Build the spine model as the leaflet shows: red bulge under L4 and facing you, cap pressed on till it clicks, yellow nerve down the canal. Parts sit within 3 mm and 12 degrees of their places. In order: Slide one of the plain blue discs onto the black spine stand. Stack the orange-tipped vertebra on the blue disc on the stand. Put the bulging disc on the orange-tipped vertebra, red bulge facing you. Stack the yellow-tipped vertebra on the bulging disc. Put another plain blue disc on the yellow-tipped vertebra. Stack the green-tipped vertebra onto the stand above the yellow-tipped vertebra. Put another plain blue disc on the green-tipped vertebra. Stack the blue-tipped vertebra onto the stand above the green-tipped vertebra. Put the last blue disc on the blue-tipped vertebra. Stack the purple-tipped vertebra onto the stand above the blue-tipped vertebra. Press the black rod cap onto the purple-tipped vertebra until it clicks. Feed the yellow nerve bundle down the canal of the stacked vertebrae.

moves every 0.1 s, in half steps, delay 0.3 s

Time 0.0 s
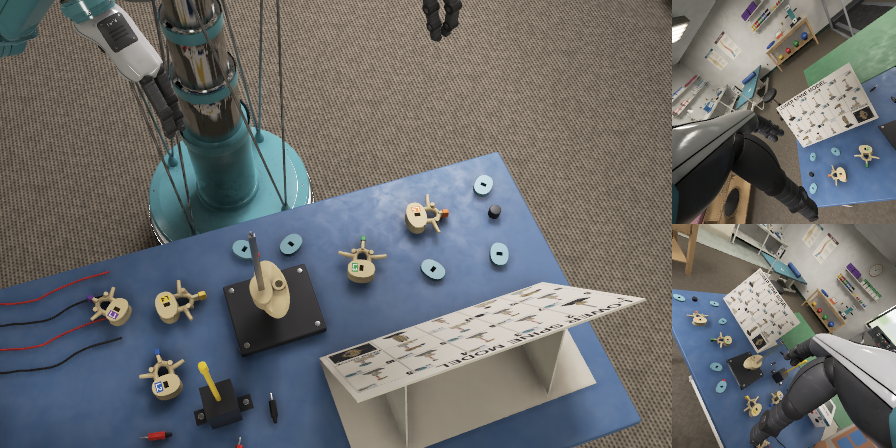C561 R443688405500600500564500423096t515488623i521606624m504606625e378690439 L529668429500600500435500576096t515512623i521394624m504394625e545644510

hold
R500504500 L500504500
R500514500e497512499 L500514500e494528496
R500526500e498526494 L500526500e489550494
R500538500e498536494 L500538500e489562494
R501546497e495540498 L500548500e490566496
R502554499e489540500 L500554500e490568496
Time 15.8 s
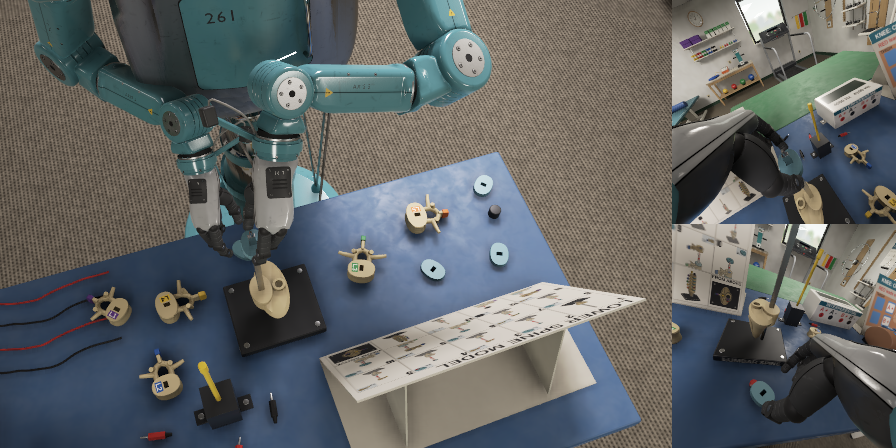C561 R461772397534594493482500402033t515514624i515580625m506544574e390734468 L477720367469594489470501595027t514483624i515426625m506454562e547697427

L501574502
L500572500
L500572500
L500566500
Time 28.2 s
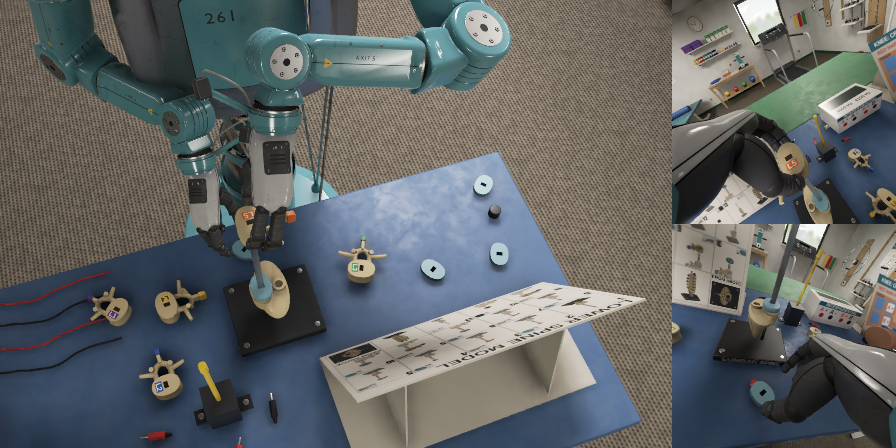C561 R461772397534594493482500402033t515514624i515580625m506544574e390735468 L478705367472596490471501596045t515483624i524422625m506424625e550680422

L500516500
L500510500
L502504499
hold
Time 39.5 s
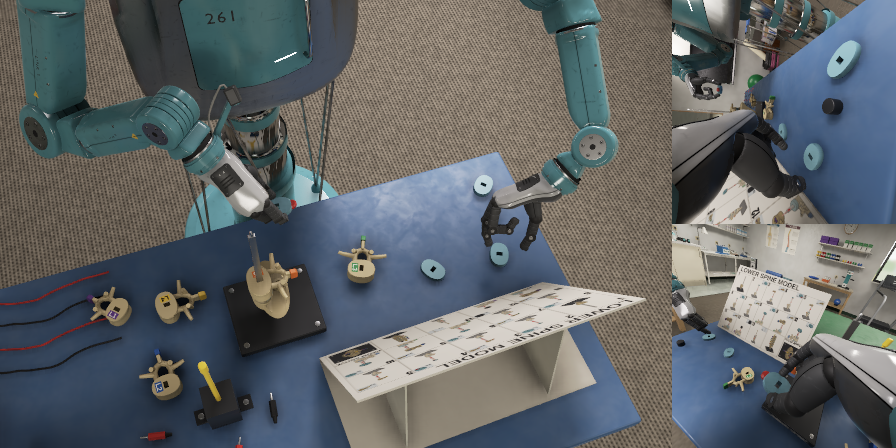C561 R483736393541588523550500413017t515525624i516569625m506545563e393733426 L581773396494584446599500489031t515485624i515422625m506457574e590693473

R529442488507464495500
R527444487505464496500
R524448485503462497500
R519454483501462497500
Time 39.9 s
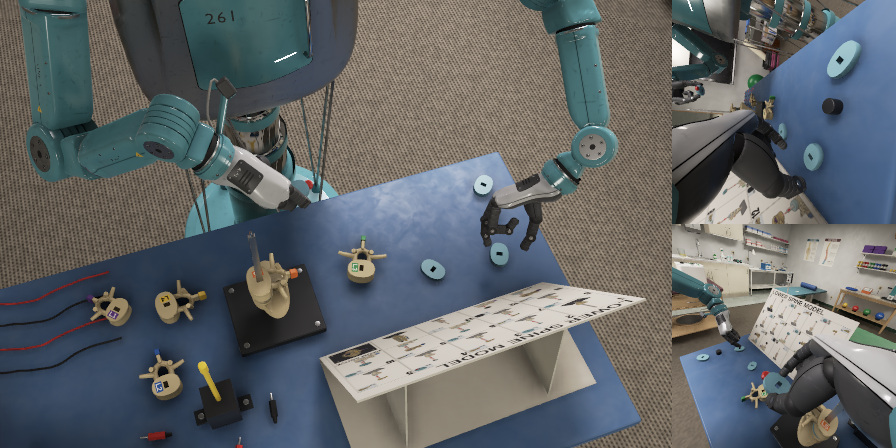C561 R490722391536585538572500431018t515525624i515570625m506544564e401726411 L581773396494584446599500489032t515486624i515421625m506457574e590693473

R514460481500462500500
R509466481500462500500
R505472481498462501500e525450461
R501478478496464500500t500507499i501493499e513446460
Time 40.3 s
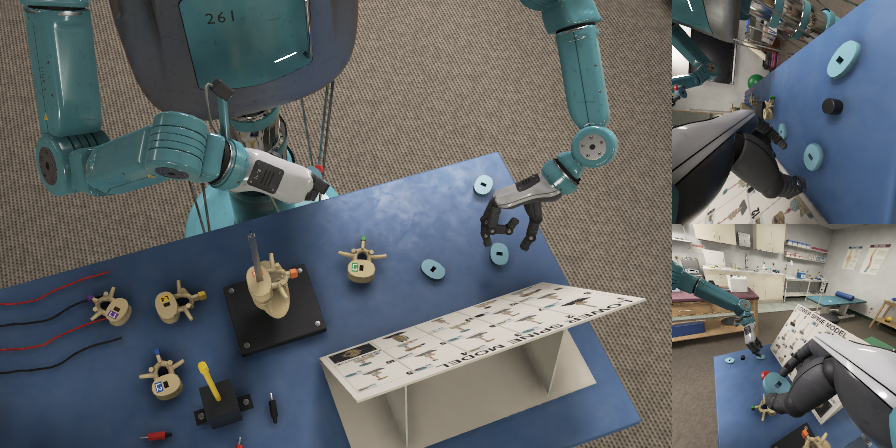C561 R495711388525584549589500454018t516525624i515570625m506545565e410717399 L581773396494584446599500489032t515486624i515421625m506457574e590693473

R496484476494464500500t500509498i501492498m500500499e513448464
R491490473494464500500t500510498i501490498m500500498e510446467
R488492472492462501500t501511497i501489497e510448472
R484496472491464499500t502513497i502488497e515458479
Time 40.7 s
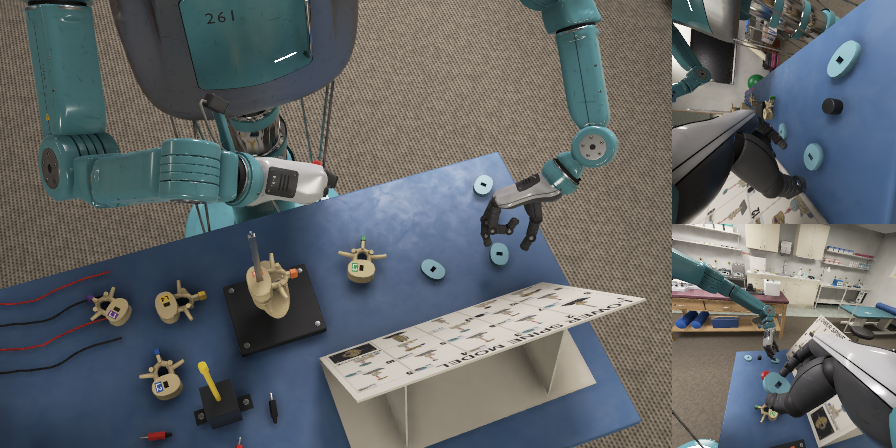C561 R496705384510584553598500481018t516525624i515570625m506545565e416706390 L581773396494584446599500489032t515486624i515421625m506457574e590693473

R482502473490464498500e512460482
R479504472488464498500e507456482
R479504472488464498500t501512497e506452482
R479504472488464497500e509456485
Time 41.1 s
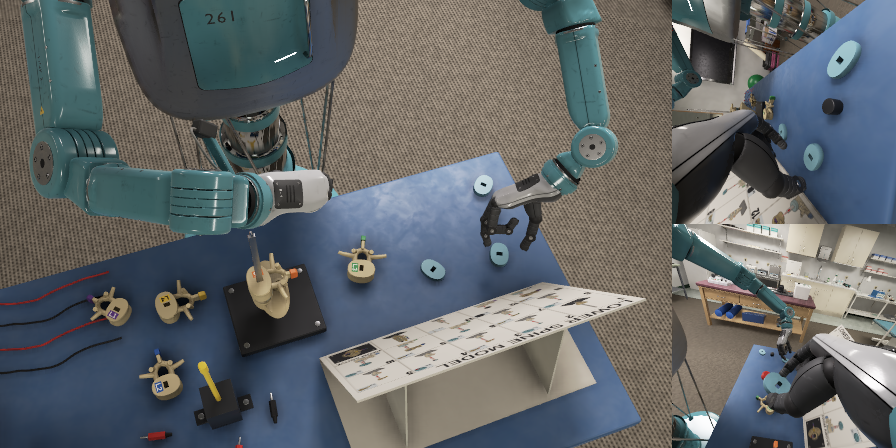C561 R493703378496587549600500509017t515525624i515569625m506545563e418696384 L581773396494584446599500489032t515486624i515421625m506457574e590693473

R479502472490464496500e510456487
R478502474490464496500e511456489
R481502475492468497500e512460493
R486502482494476496500e510470493
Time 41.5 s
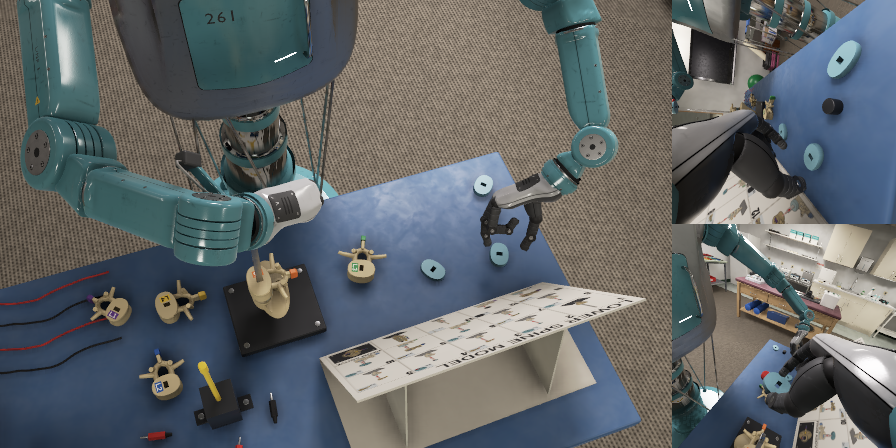C561 R488704372486591539594500535017t516525624i516569625m506545563e420687381 L581773396494584446599500489032t515486624i515421625m506457574e590693473

R490502487495484498500e506480498
R495500493497492499500t501510498i501490498m500501500
Rt501506499i500494499
Rt501504499i500496499m500500501
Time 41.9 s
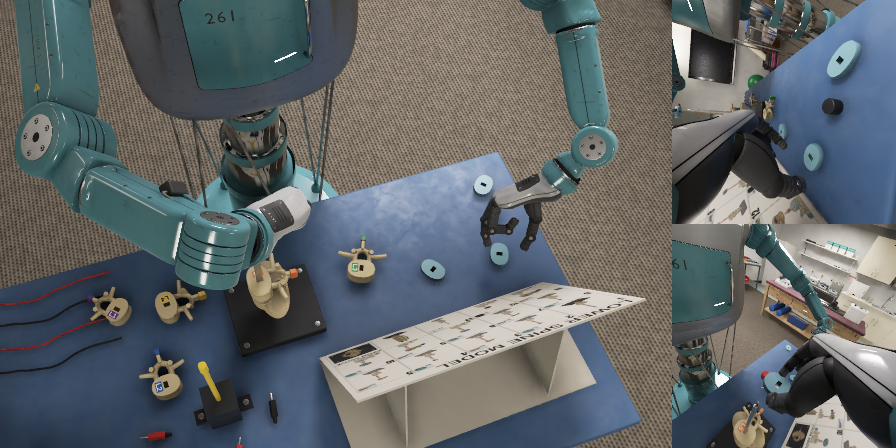C561 R484705366480594530583500556017t516525624i516569625m506544563e422679379 L581773396494584446599500489032t515486624i515421625m506457574e590693473

Ri500495499
Rm500499502
Rt500505499
hold
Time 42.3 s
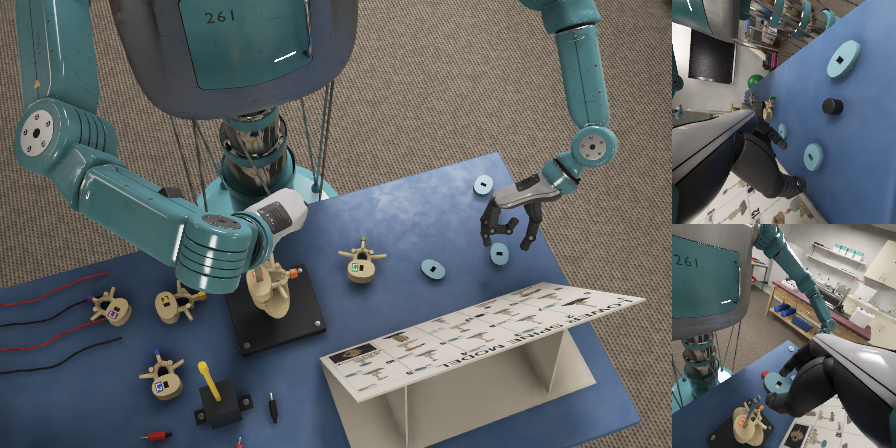C561 R483705366480594528581500559018t516525624i515570625m506545563e423677379 L581773396494584446599500489032t515486624i515421625m506457574e590693473

hold
R487502501497502499500
R477504503497504499500
R471508503497506497500
R472510505
